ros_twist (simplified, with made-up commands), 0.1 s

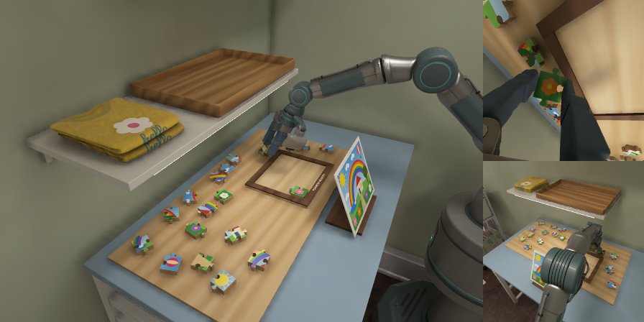R 717 313 70, 31 21 -93, -86 49 -18, 44. Base. Camera 53 1124 694, 60 -59 -54, -71 -71 -1

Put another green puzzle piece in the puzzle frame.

twist: {linear: {x: -0.105, y: 0.025, z: 0.008}, angular: {x: 0.56, y: 0.61, z: -1.40}}
gripper: {position: 0.034}
cmd_vel: {linear: {x: 0.000, y: 0.000}, angular: {z: 0.00}}
